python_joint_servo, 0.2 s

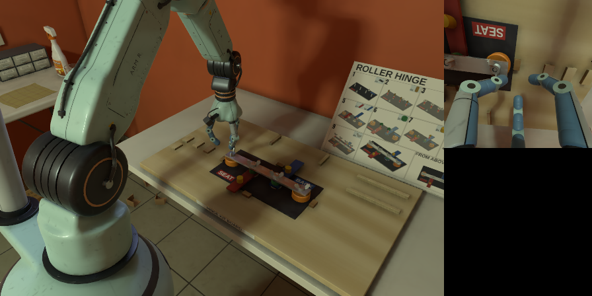R joints -11 33 104 -3 37 -52, 470 97 79, 0 -1 -100, 42 91 -1, 42, tips 0 -29 146, 25 14 147, -25 15 147. Torso joints 279. Base. Camera -188 -453 650, 62 54 -57, 64 -77 -4
arm.servo_j([-0.198, 0.570, 1.807, -0.052, 0.640, -0.903])
arm.gripper.move(0.042)
arm.move_thumb(0.000, -0.029, 0.146)
arm.move_index(0.025, 0.014, 0.147)
arm.move_middle(-0.025, 0.015, 0.147)
torso.move(0.279)
base.move(0.000, 0.000, 0.000)

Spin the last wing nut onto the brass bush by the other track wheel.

arm.servo_j([-0.162, 0.567, 1.815, -0.048, 0.621, -0.968])
arm.gripper.move(0.041)
arm.move_thumb(0.000, -0.027, 0.146)
arm.move_middle(-0.026, 0.015, 0.147)
